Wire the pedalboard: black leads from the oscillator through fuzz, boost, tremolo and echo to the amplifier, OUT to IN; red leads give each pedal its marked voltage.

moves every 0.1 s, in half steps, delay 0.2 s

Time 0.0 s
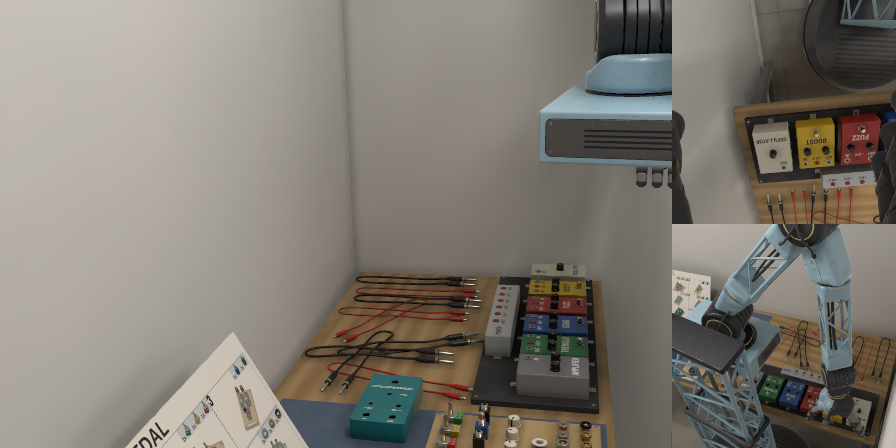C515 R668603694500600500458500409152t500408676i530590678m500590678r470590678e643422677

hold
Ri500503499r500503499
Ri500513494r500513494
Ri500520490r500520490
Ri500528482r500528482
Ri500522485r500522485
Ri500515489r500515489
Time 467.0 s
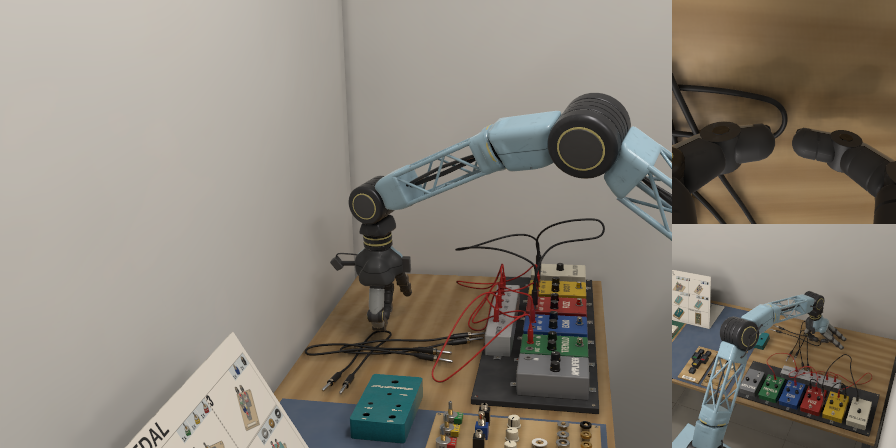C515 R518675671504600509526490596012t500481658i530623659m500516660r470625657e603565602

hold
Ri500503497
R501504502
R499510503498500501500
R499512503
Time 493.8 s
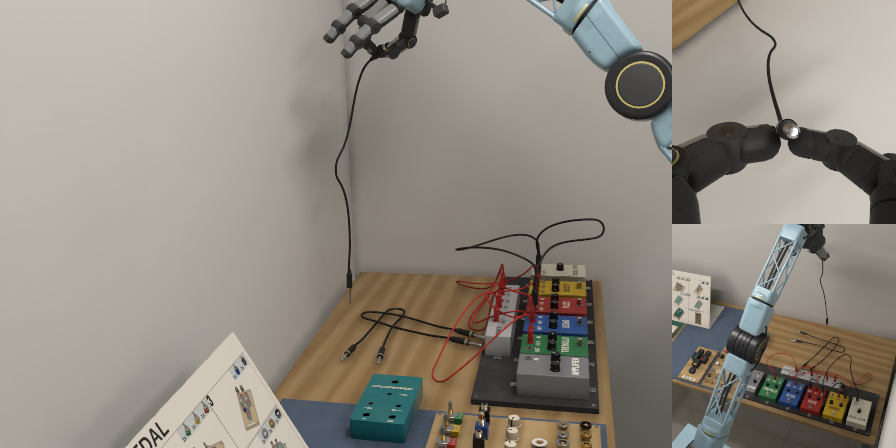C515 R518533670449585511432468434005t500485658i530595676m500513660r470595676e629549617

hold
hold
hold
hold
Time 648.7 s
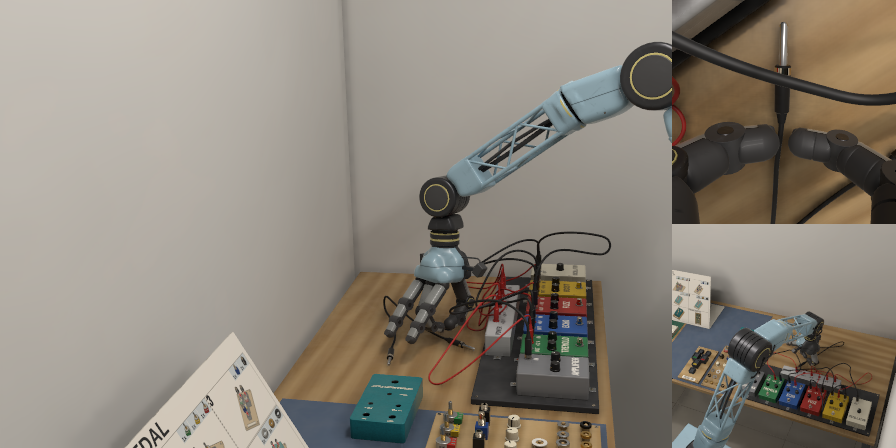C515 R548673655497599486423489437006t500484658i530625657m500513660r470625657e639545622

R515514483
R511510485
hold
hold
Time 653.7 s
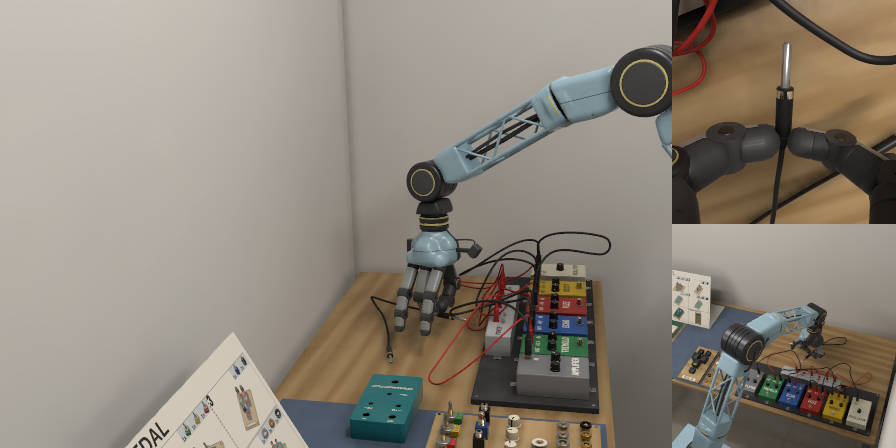C515 R545664662502599490442492419005t500485658i530594676m500513660r470595676e633545614

R523470514515468531500
R533498506518482542500
R537516500515490546500
R540526497514494544500e580460478
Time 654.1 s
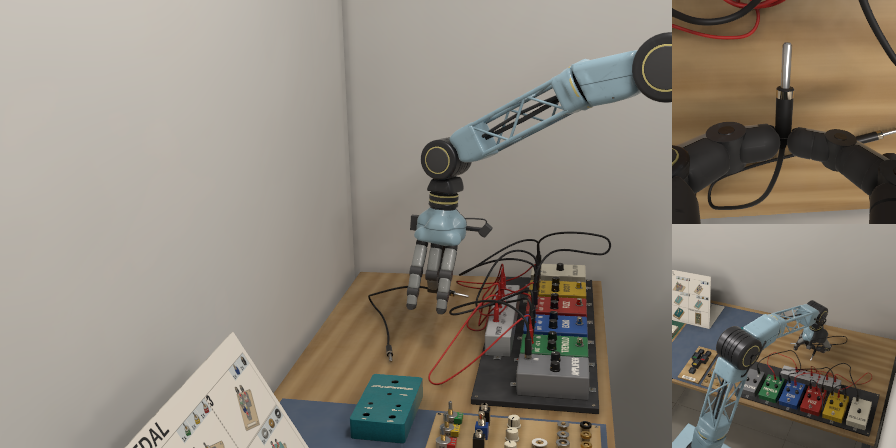C515 R547655667487599498469494405005t500485658i530594676m500513660r470595676e642540614

R545534494511498532500e560472484
R546532490506500519500e544484492
R536522492e528490495
R526506496e515492489
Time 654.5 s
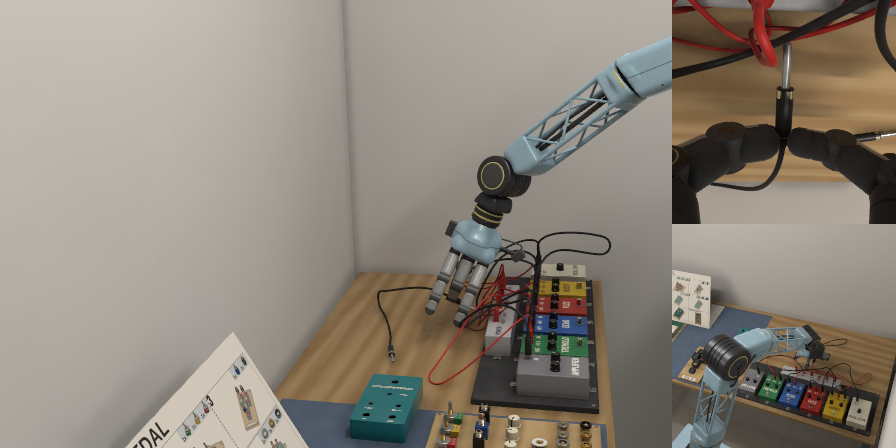C515 R555661666461592506474495404005t500485658i530594676m500513660r470595676e658531609

R519496494500500500500e511492489
R516494496e511494489
R516492498e510494487
R517494495499500498500e505494487
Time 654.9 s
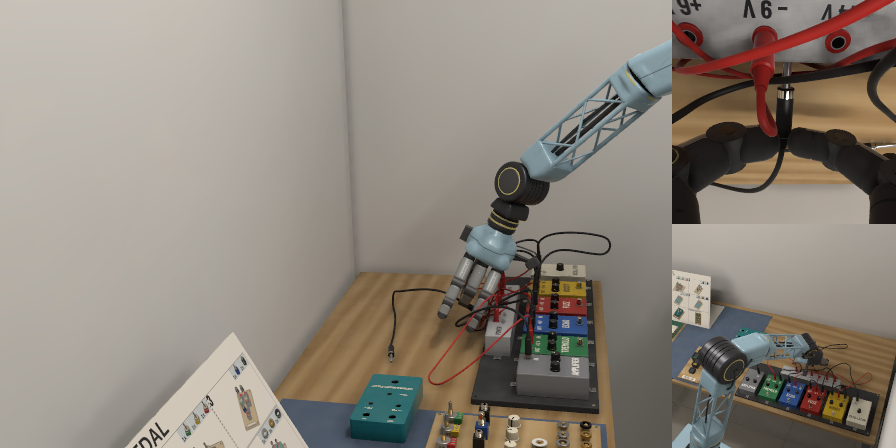C515 R560662665459591506474495404005t500485658i530594676m500513660r470595676e663530607

R517496495495500489500e491498489
R514496496493498477500
R506498498491498467500
R502498499489498463500
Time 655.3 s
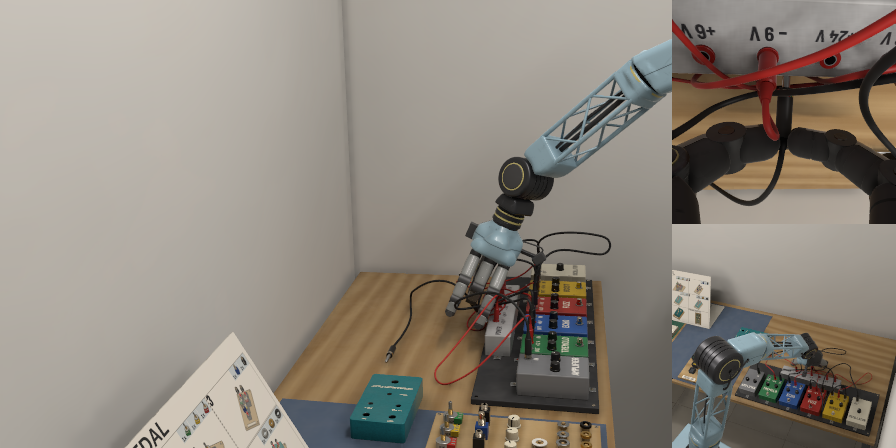C515 R564661664464593504474494404005t500485658i530594676m500513660r470595676e663528605

R500498500491498463500
R501498502491498463500
R498498501490498461500
R498500501490498461500
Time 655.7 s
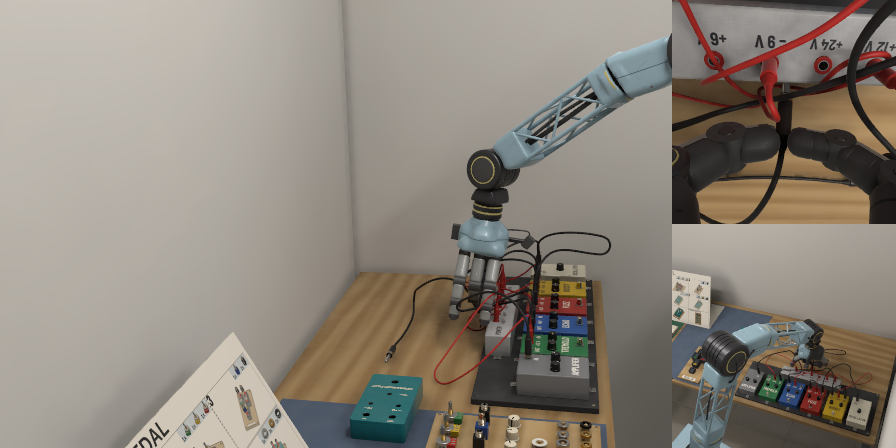C515 R565661664489599497474494404005t500485658i530594676m500513660r470595676e654532607

R497500499491498463500
R499500498491498467500
R500502500493500479500
R500502500
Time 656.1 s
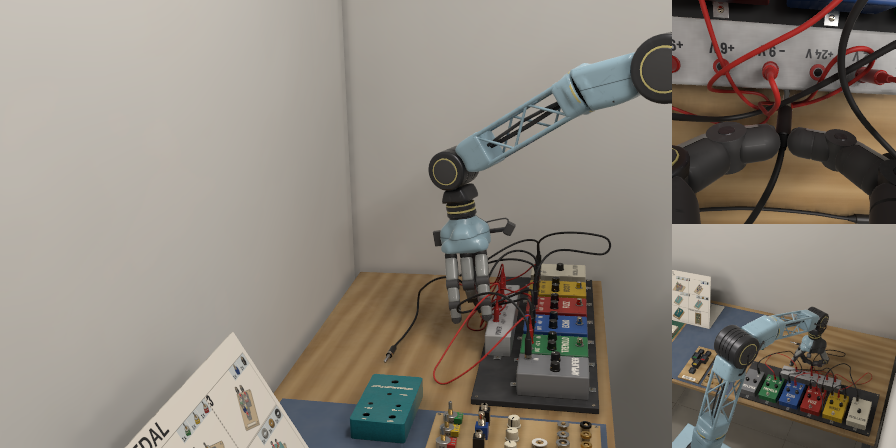C515 R566660664517598490474495403005t500485658i530594676m500513660r470595676e640540612

hold
hold
hold
Rt500508495i500502499m500488493r500501499
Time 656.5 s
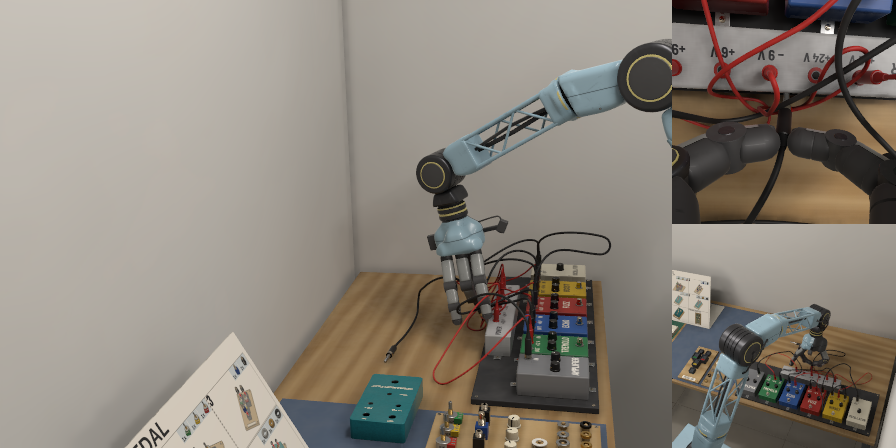C515 R566660664523596488474494404005t500485658i530594676m500513660r470595676e636543614

R500502500t500512493i500503499m500482489r500502499
Rt500513492i500502499m500480487r500501499
R500502500t500514492i500501500m500479487
Ri500499501r500499500
hold
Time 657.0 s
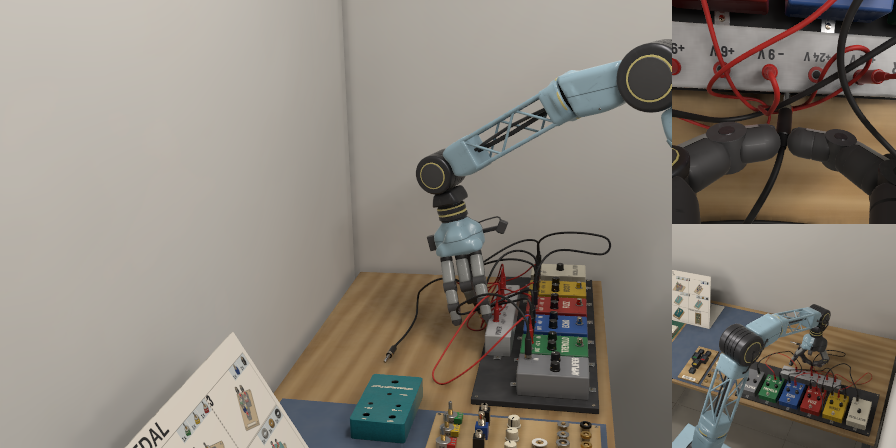C515 R566661664523596488474494404005t500485658i530596676m500513660r470596676e635543614

Rt500514491i500498500r500499501
hold
R498498501
R490488506502506504500
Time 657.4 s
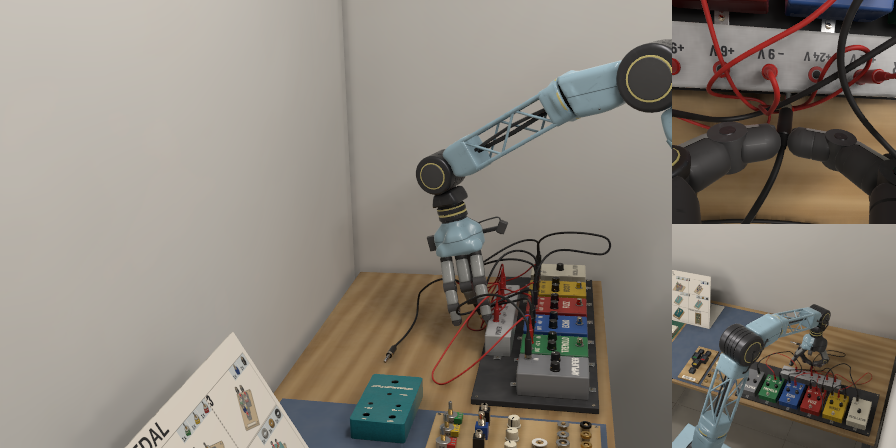C515 R566661664523596488474494404004t500485659i530595676m500513660r470595676e635544614

R479474513503514507500
R478444516505524511500
R482416514508534514500
R490398508511538515500
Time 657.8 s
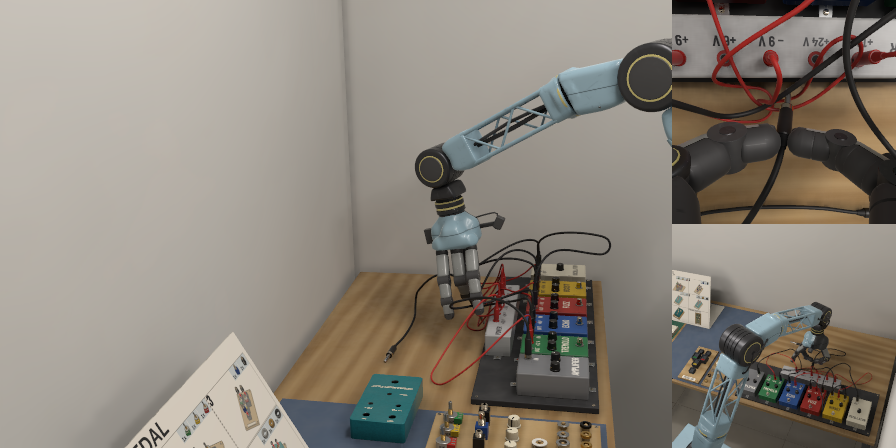C515 R562657666519597488467495406004t500485659i530594676m500513660r470595676e636543614

R498396501511538517500
R508398494511538517500
R520402490512538514500
R542432481514538512500
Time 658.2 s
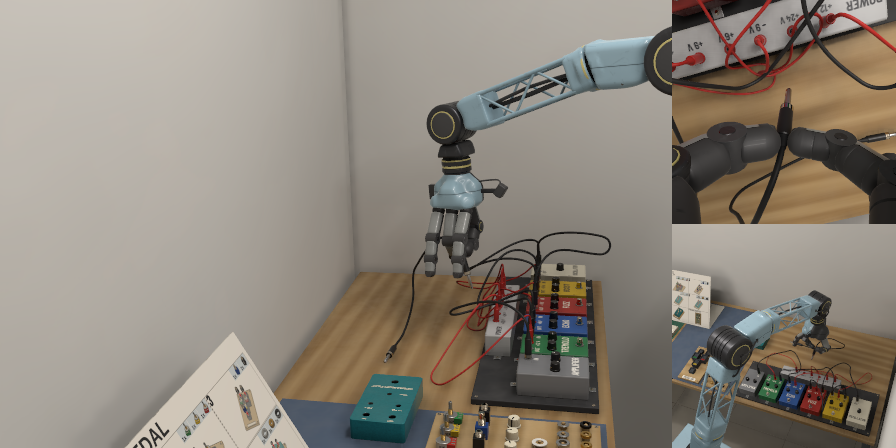C515 R561635667505600492442497419004t500485659i530594676m500513660r470595676e645536607

R564462471515538511500
R583480465515538511500
R592492460516536508500
R594502461516536506500
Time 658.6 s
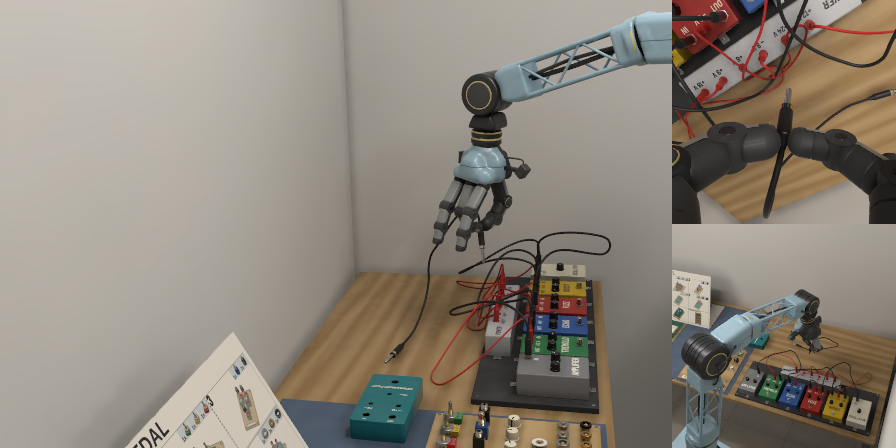C515 R571623662495600504421498439004t500485659i530594676m500513660r470595676e661527594

R593506459516534506500
R576532469512528504500
R549566477509518501500
R520588490504510498500
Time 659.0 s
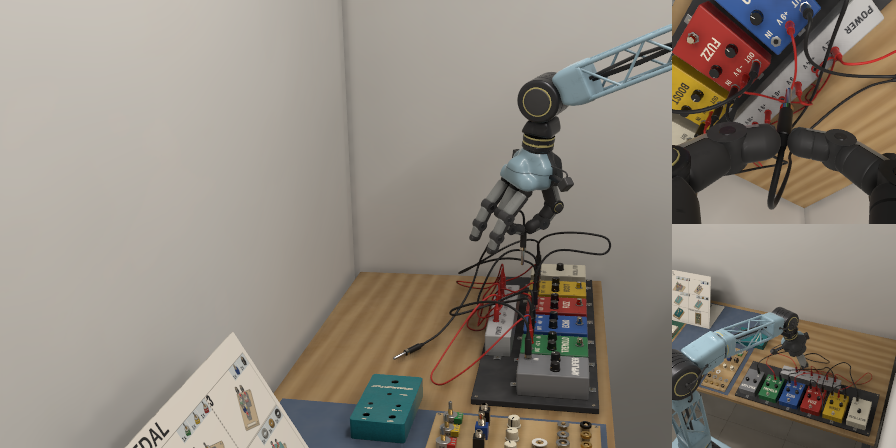C515 R591624654491598518408499462004t500485659i530594676m500513660r470595676e684520579

R507584497
R502570499
R500552500
R500528500
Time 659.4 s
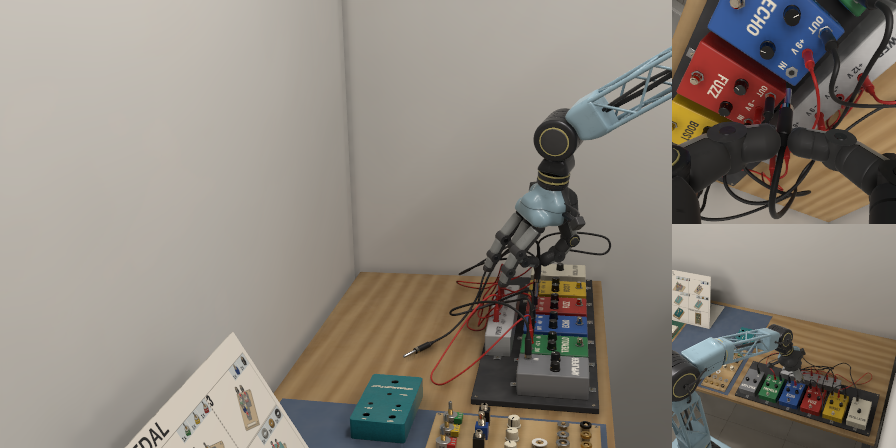C515 R596641652493597521405500468004t500485659i530594676m500513660r470595676e685520578

R500510500
hold
hold
R499500498502500499500
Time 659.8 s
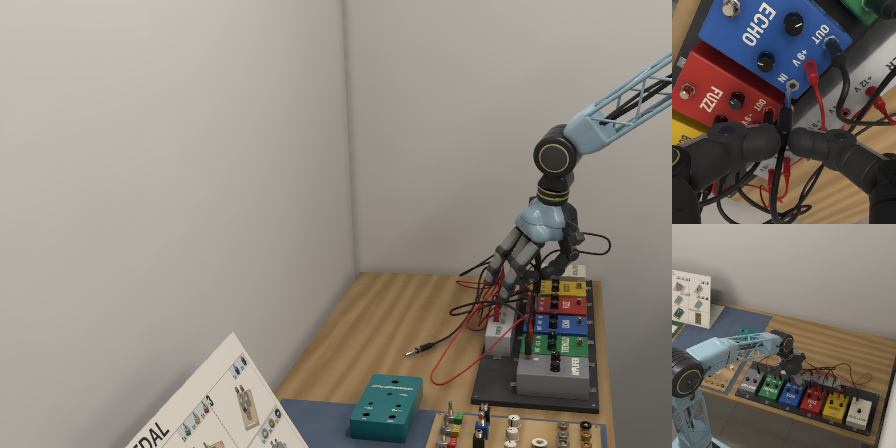C515 R596647652493598521405500468004t500485659i530594676m500513660r470595676e682521580

R497502497504500498500
R491506495506500498500
R490508496507500495500
R492508497507500495500
R497508497
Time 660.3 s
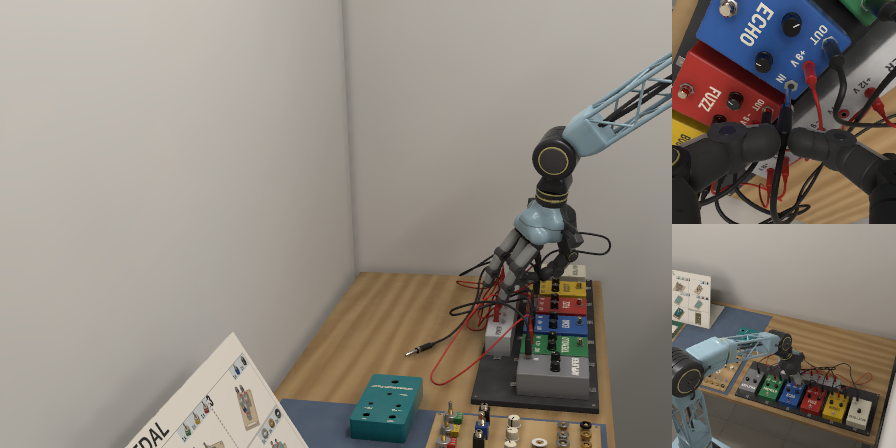C515 R595648652494597523405502468004t500485659i530594676m500513660r470595676e681521580

R499508498
R499510503
R498510505
R499510503
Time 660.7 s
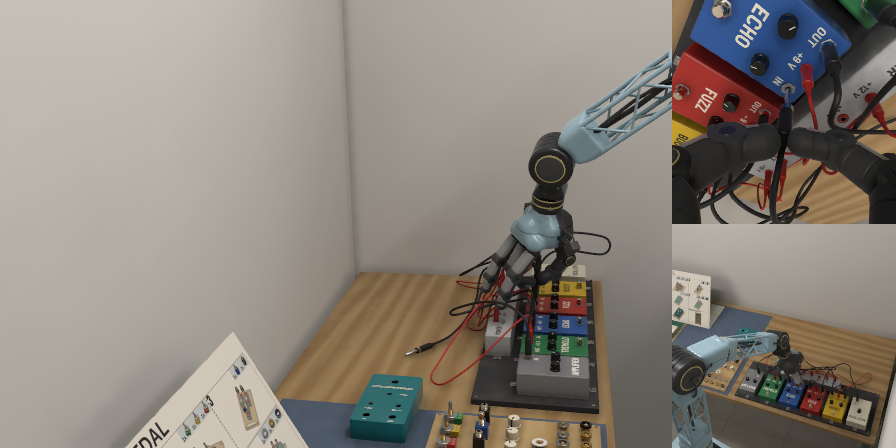C515 R594649651496596526405505468004t500485659i530594676m500513660r470595676e679521581

R498510501
R499510498
R499506498
hold
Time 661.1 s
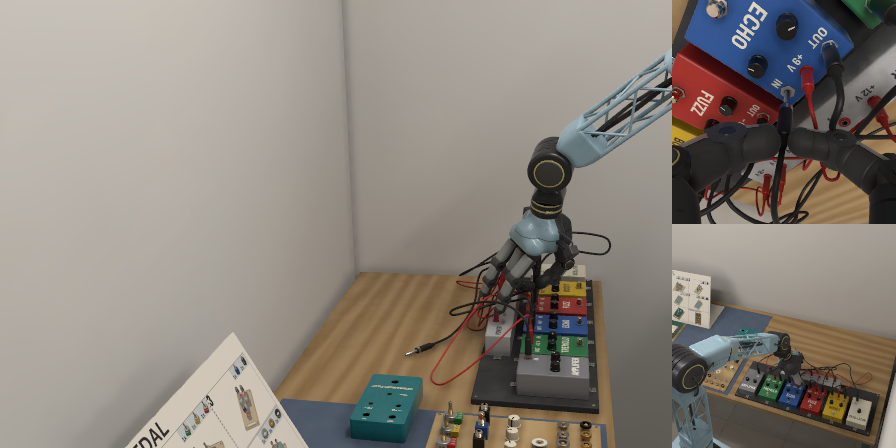C515 R594652652496596526405505468004t500485659i530594676m500513661r470595676e677521582

hold
R500502500498500501500t500517489i500501500m500474482r500501499
R501510502487500501500t500522484m500467474
R501520502476500499500t500523484m500465473
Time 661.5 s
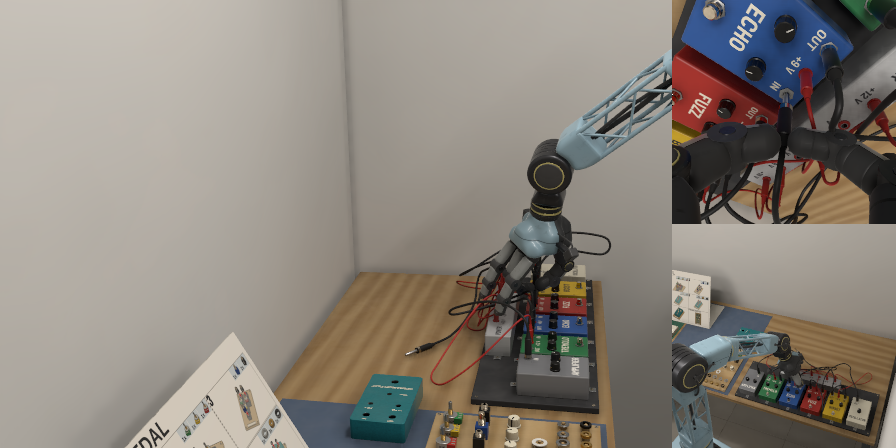C515 R594652652496596526405505468004t500485659i530594676m500513661r470595676e677521582

R500524504471500499500t500523483m500465472
R499522503471500499500i500499501r500499500
R500522500
R499526498494500500500
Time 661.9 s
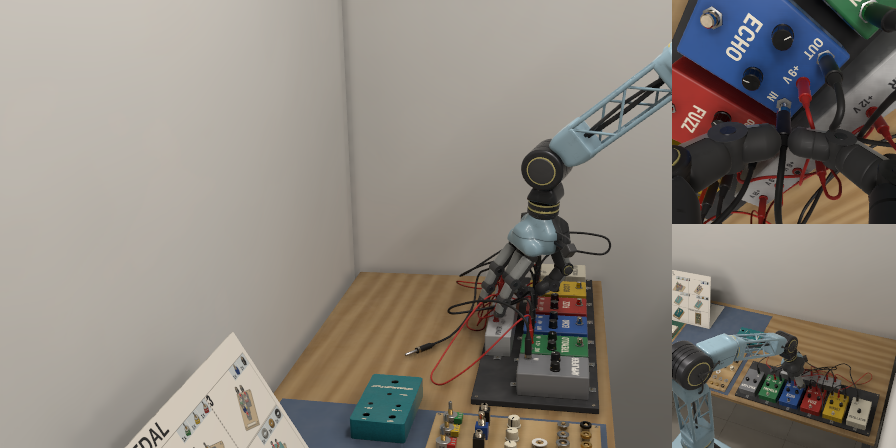C515 R593655652496599512405501467004t500485659i530596676m500513661r470595676e673522586

R500526496
R500524500
R499526498
R499530498
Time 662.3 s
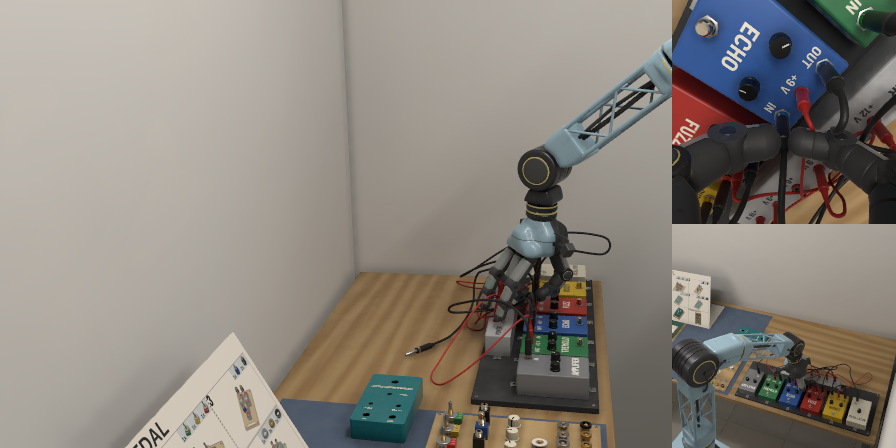C515 R594658651496600505405498468004t500485659i530595677m500513660r470594676e670523589

R499530498
hold
hold
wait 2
R499516498t500523485i500501499m500465475r500501500
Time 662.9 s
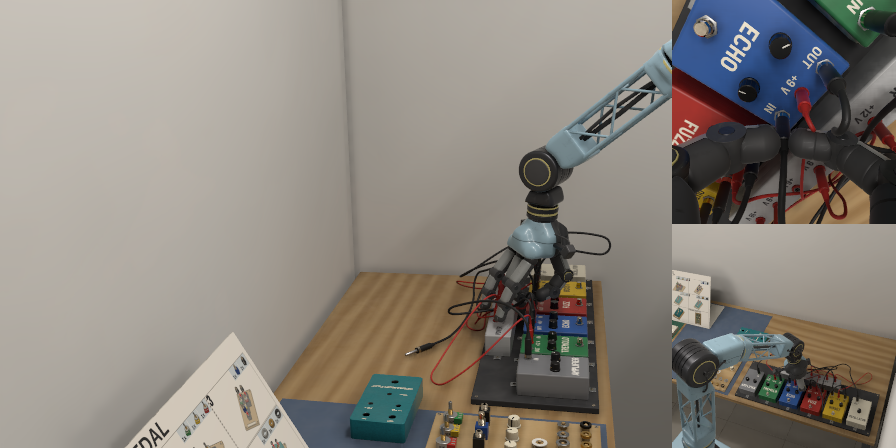C515 R594658651495600506405497468005t500485658i530595677m500513659r470594676e670523589

R498504496t500516490i500509495m500474484r500509496
R498502496t500503497i500522487m500492495r500518490
R500500496t500495500i500522486m500505500r500523486
R501488497t500494500i500516489m500507500r500518488
R499472498t500494500i500512491m500508501r500512492
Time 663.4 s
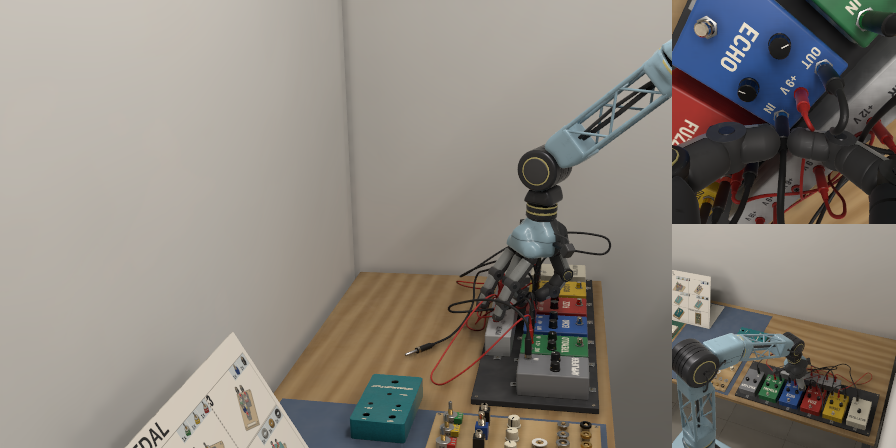C515 R593658651496600505405498468005t500485658i530603672m500512660r470602672e671523589

R500460500t500497500m500507501r500508494
R500452500i500505496r500505496
R500438500m500500499
R498424501i500501499m500498500
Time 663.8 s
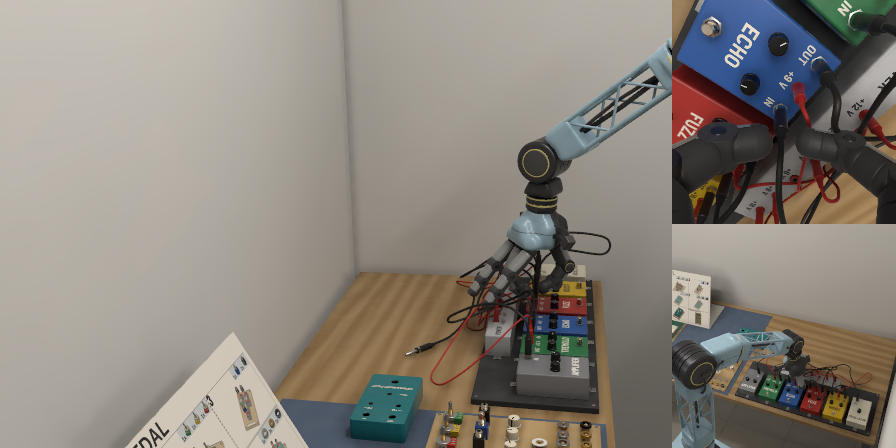C515 R593653651496600505405498468017t500479658i530623658m500520660r470622659e673523587

R498414501r500502498
R494410502499504498500
R474418500497516499500m500499500
R446438501496528500500r500503497
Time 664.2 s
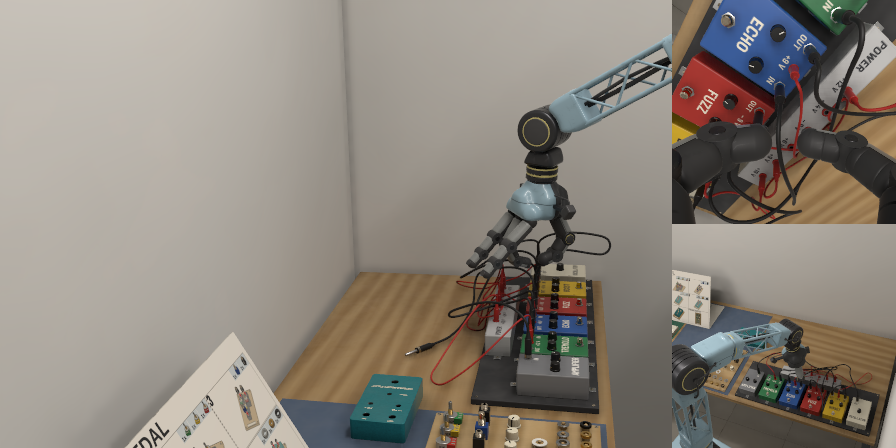C515 R593637651496600505405498467017t500479658i530625657m500520660r470623659e679521583

R422470500496542500500
R407496500496552500500
R400506498494554502500
R400510500495554504500
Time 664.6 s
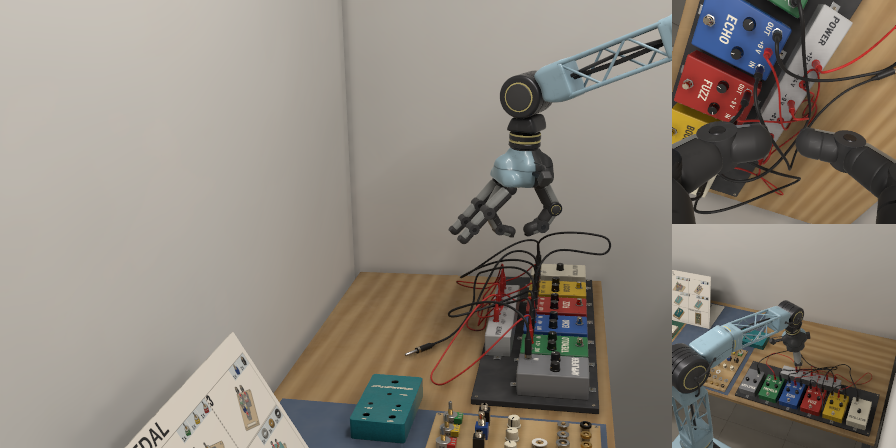C515 R583623651497600504401498487017t500479658i530625657m500519660r470622659e675522584

R404516499497554503500
R407528495498554505500t500502500m500498500r500502498
R416548491500552506500t500505500m500495500
R431566490500546506500
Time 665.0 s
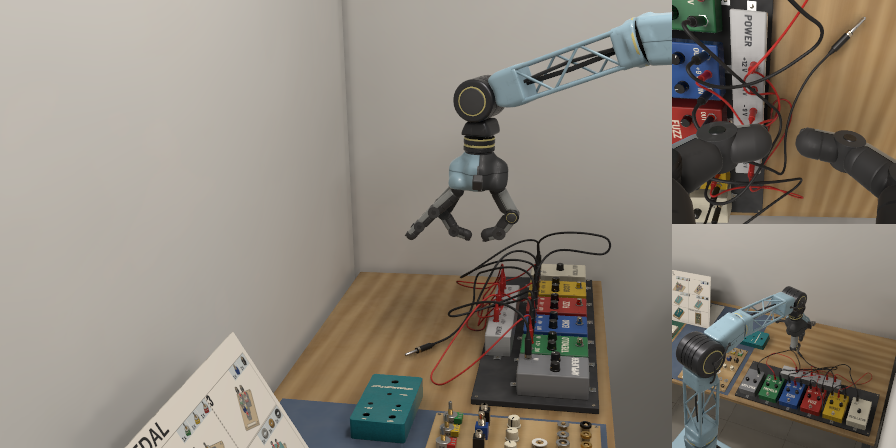C515 R562625651498600502404497529017t500479658i530625657m500519660r470622659e658527591

R439578489502542506500t500501499m500499499
R448582489502538506500t500502499i500496504m500496498r500501499
R453578487504534505500t500501500i500499500m500499500r500504497
R461572490504530505500t500500499i500499501m500498500r500503497
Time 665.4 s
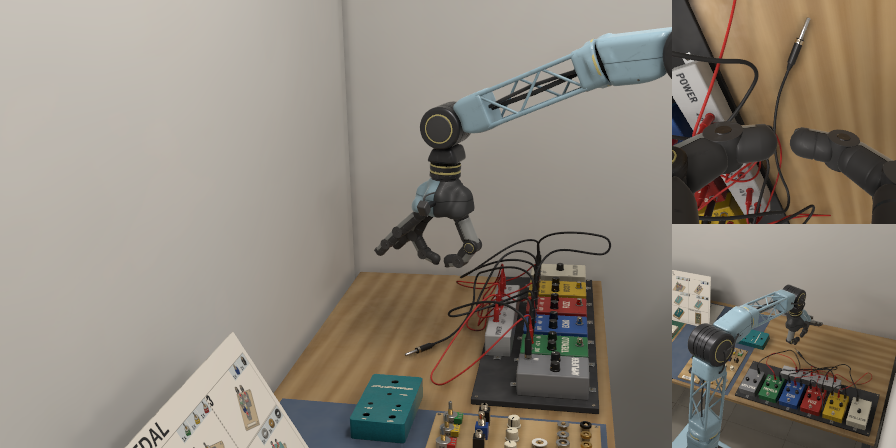C515 R545638649496600503421495561009t500483658i530625657m500515660r470621660e644533593

R470556491503524503500t500502499i500496503m500496499r500499500
R478538494501518502500t500500501i500502498m500500501r500502498
R488520498501508502500t500502500i500499501m500498499r500500501
Rt500500501i500504497m500502501r500503497
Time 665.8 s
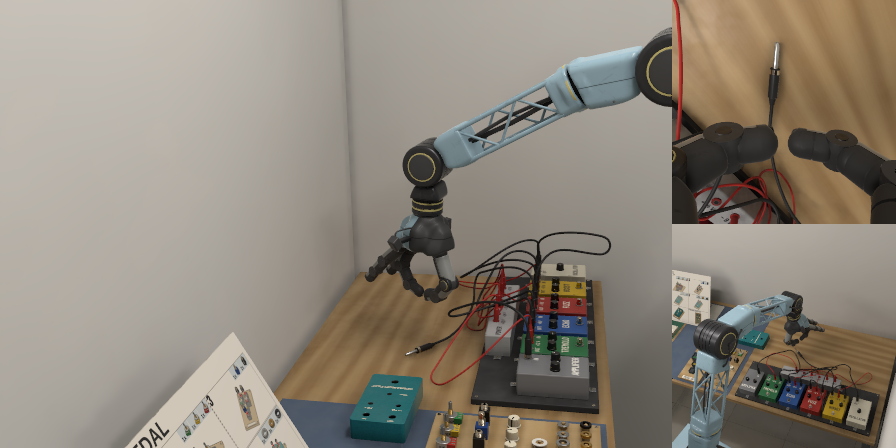C515 R537653646495600507437492577006t500483657i530623659m500513659r470622659e634538593

R502500499501500502500
Rr500501499
R502502499r500503497
R505512502r500503497
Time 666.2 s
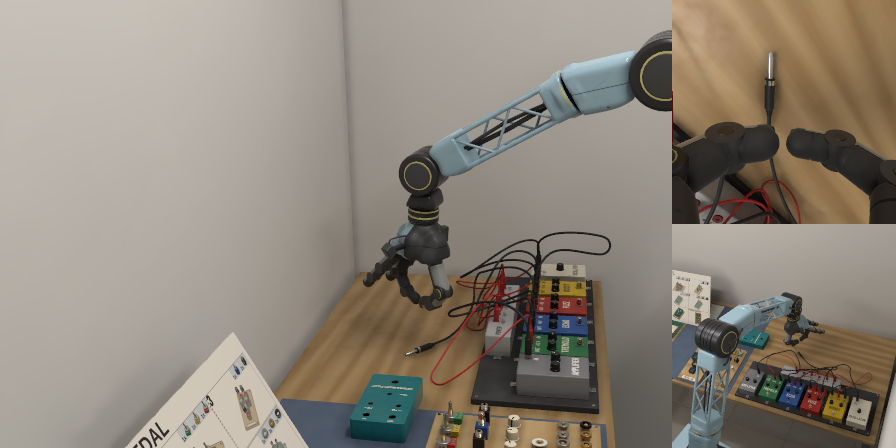C515 R535655646495600507440491580005t500484658i530625657m500512660r470621660e632539593

R508528503r500505496
R512544504r500503497
R518554506501498502500
R518554506r500504496
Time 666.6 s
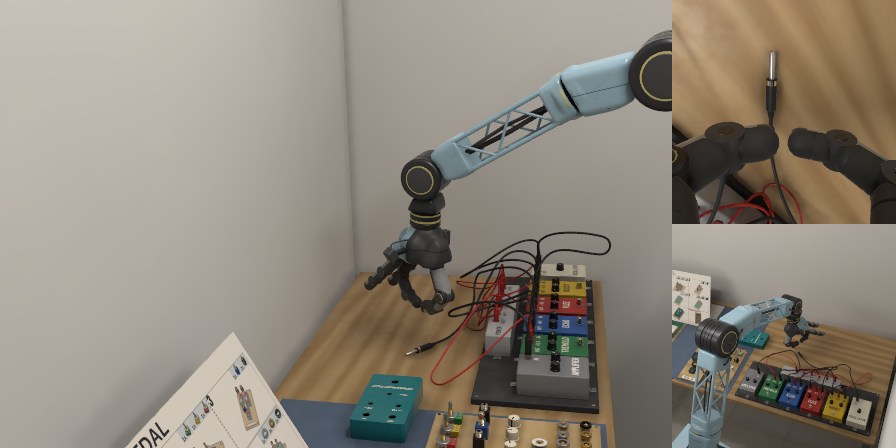C515 R536658646495600507440491580006t500484658i530625657m500513660r470620661e632539593

R515548505r500503497
R510536504503500501500r500503497
R508526503r500503497
R504512500r500503497
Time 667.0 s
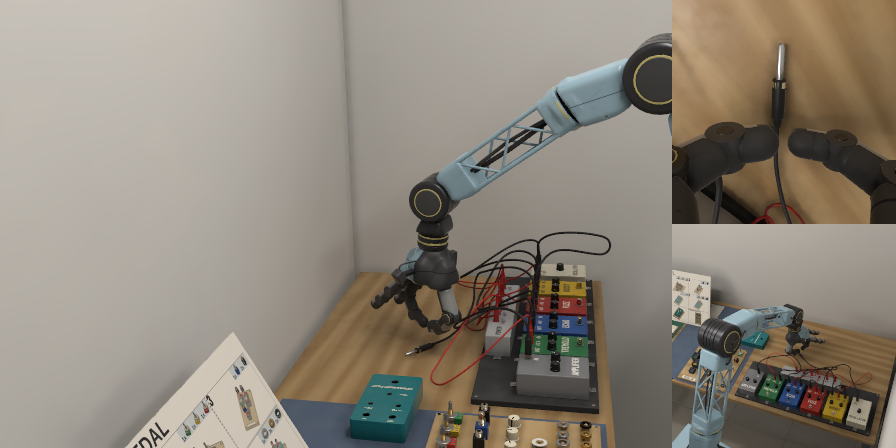C515 R539670647494600508440490579006t500484658i530625657m500513660r470620661e630541595

Rr500503497
Rr500506494
hold
R500502500
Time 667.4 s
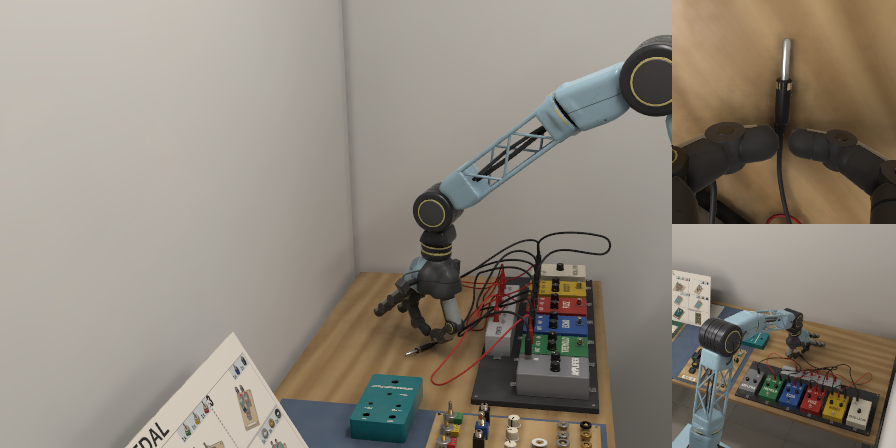C515 R540673648494599509440489579006t500484658i530625657m500513660r470618663e629541595

R498506501
R498510501
R498510501498500501500
R500510500
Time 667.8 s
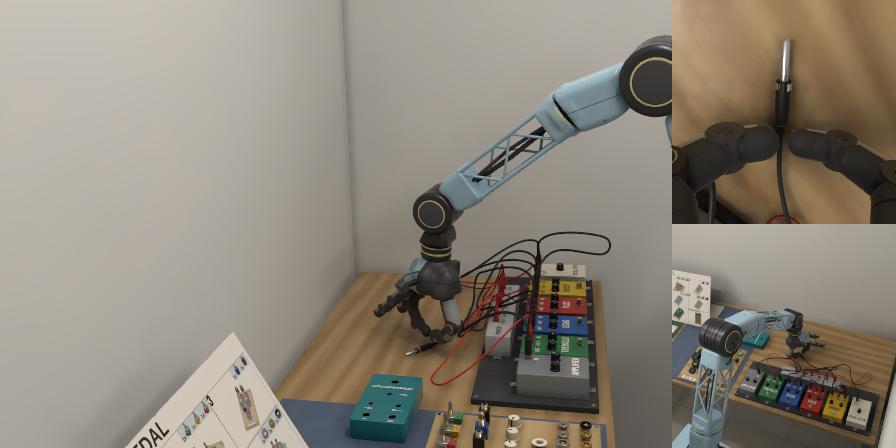C515 R540674648494599509440489579006t500484658i530625657m500513660r470619662e629541595

R500512500
R499512498
R500510500
R500510500
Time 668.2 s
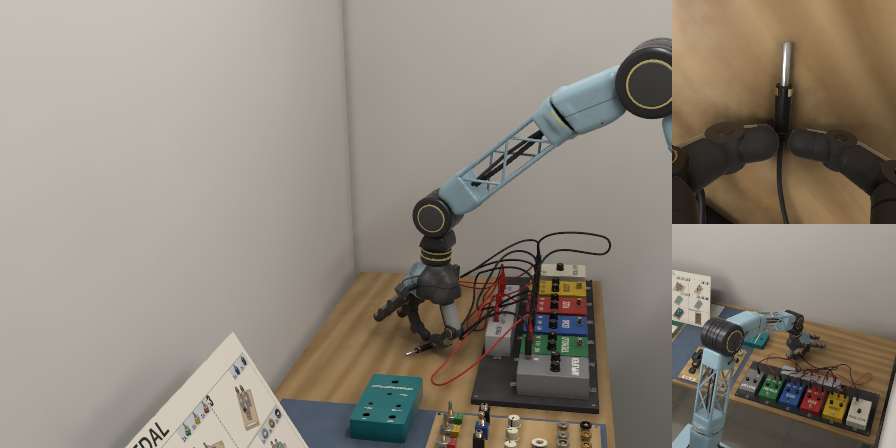C515 R540676648493599508440490579006t500484658i530625657m500513660r470619662e628542596

R500512500
R500512500
R500500500
R500498500
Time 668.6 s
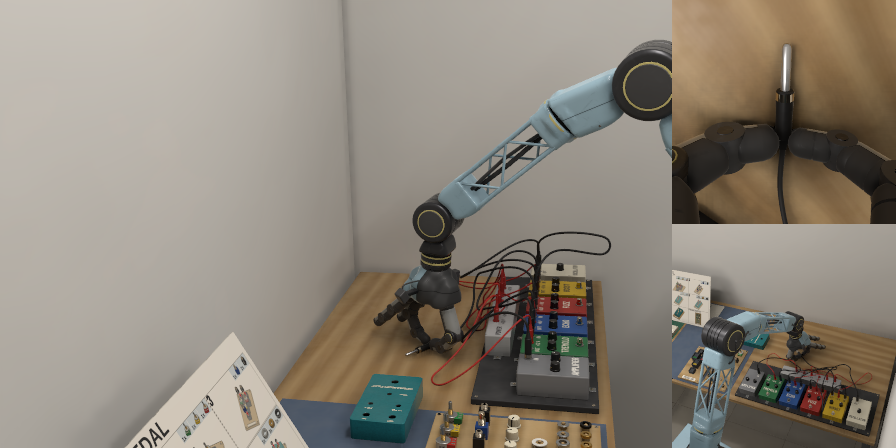C515 R540679648493599508440490579006t500484658i530625657m500513659r470619662e627543596

Rt500501500
hold
hold
hold
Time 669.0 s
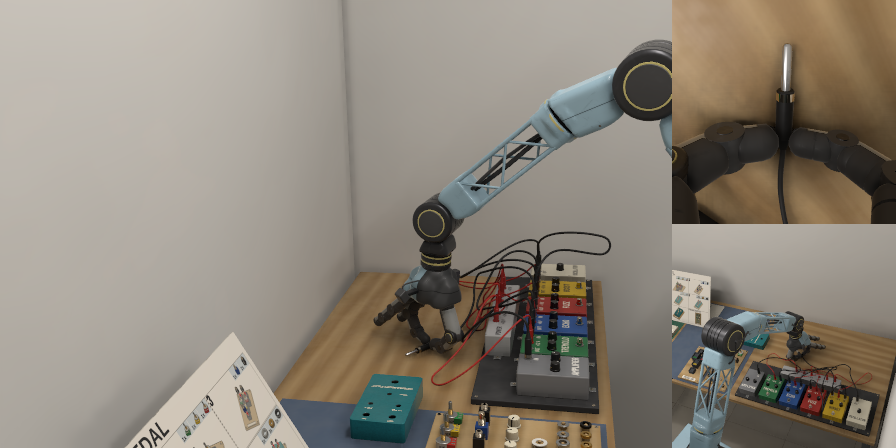C515 R540678648493599508440490579007t500484658i530625657m500514660r470619662e627543596

R498498501
R499496503m500498500
Rt500503498i500498502m500495497r500504497
Ri500495504m500495497r500501499
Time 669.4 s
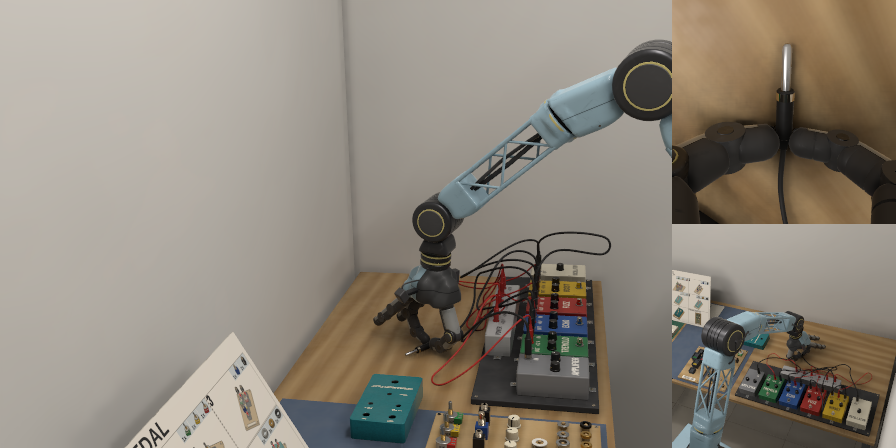C515 R540678648493599508440490579006t500484658i530625657m500514660r470619662e627543596

Rt500504498i500493506m500494497r500498501
Ri500492506m500493497r500495504
Rt500505497i500492506m500493496r500492506
Ri500492506m500492496r500492506
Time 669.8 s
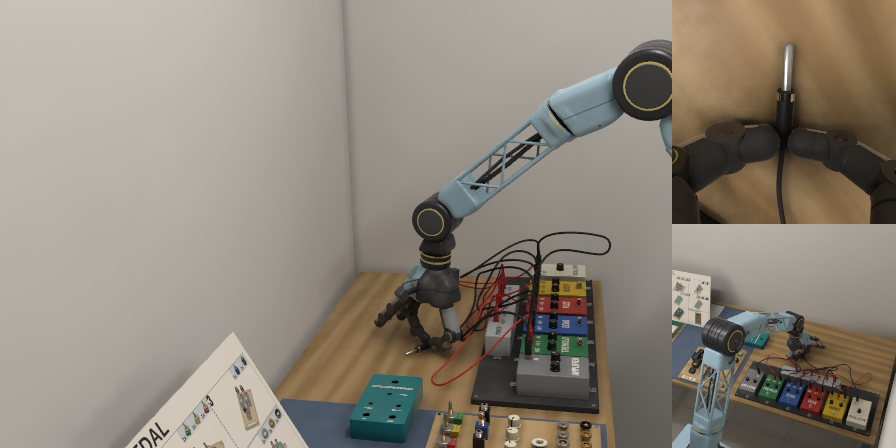C515 R540678648493599508440490579005t500484658i530620661m500513660r470618662e627543596

R500492500t500506497i500492505m500491495r500492505
R500484500i500492505r500492505
R500474500i500492505r500492505
R502468499t500506497i500492505r500492505
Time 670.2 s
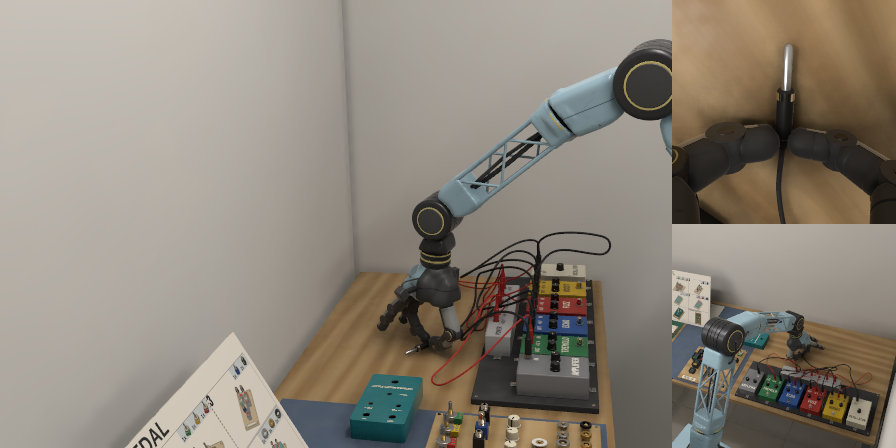C515 R540677648493599508440490579005t500485658i530610668m500513660r470609669e627543596

R502478499i500492505m500490495r500493504
R500492500
hold
Ri500499500r500498501
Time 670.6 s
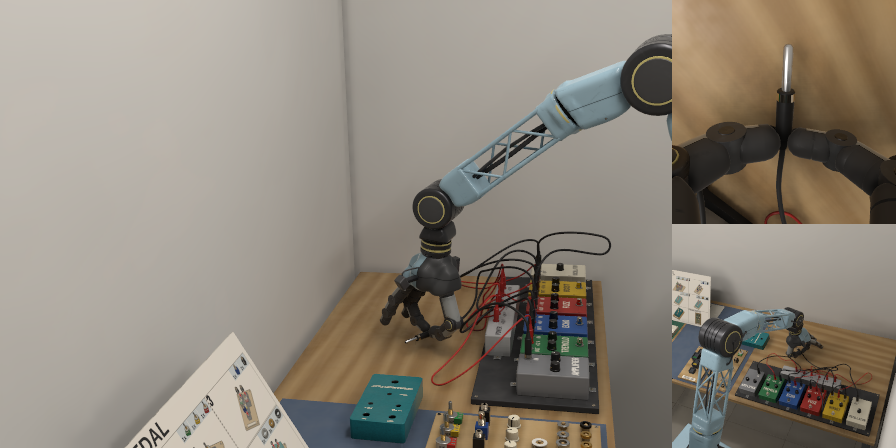C515 R540672648493599508440490579005t500485658i530600674m500513660r470601674e630541595

hold
R496494495500498500500
R482478484498494501500t500507497i500498501r500498500
R470458469498484501500
R465444456497470499500i500497501r500498501
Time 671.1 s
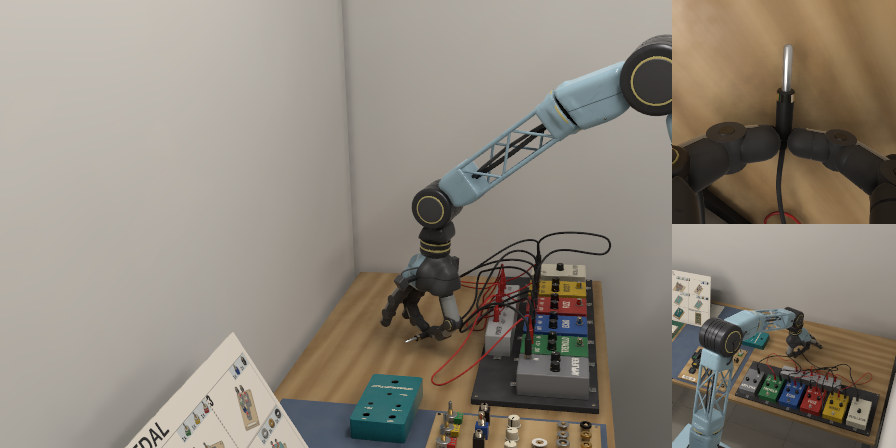C515 R539671648493599508440490579005t500485658i530598675m500513660r470598675e630541595

R469442450497458499500
R479454455498452501500
R491466458498448501500
R500472463500446500500
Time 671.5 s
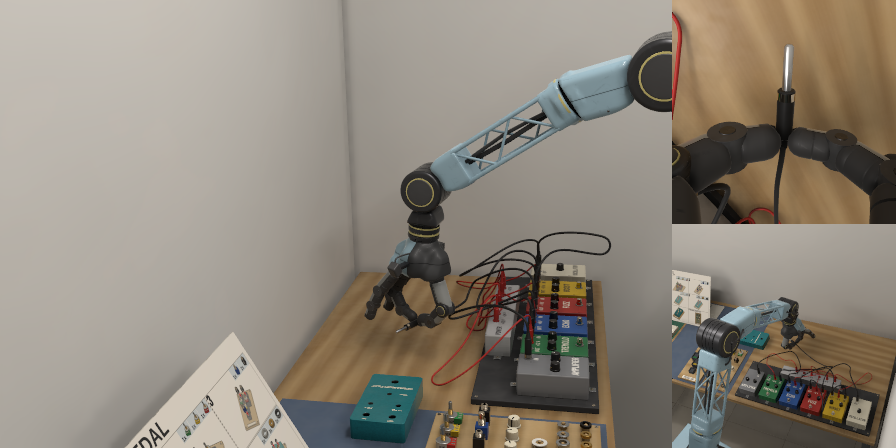C515 R533661639492600505424491565004t500485658i530595676m500513661r470596676e632539594

R503476466502446499500
R503480466502446499500
R504480468500448500500
R507478469500448500500
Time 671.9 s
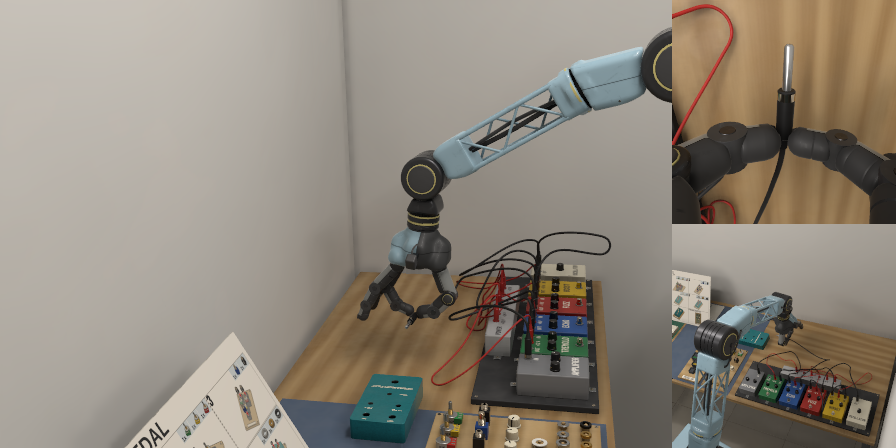C515 R532654630491600501405491529004t500485658i530595676m500513661r470596676e637537594

R506480467502446499500
R508484466504446500500
R511488465504448500500
R513492464507450501500
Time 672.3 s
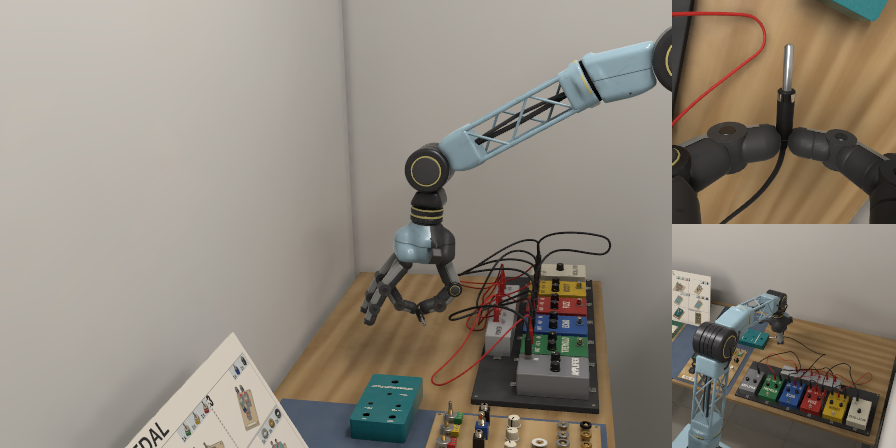C515 R533650623491600498401490489004t500485658i530595676m500513661r470596676e641535595

R515498463509450505500
R521502463511450506500
R528508462515452509500
R531518461519454514500
